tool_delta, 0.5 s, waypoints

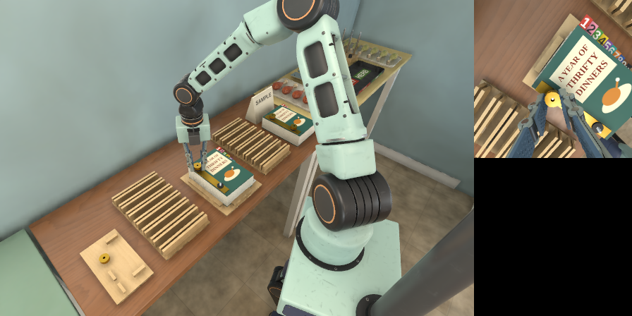R -117 654 648, 0 100 0, 98 0 17, 24. Base. Camera 744, 2 69 72, 100 -2 0

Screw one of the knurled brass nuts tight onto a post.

R501499501501500628476 B500499500
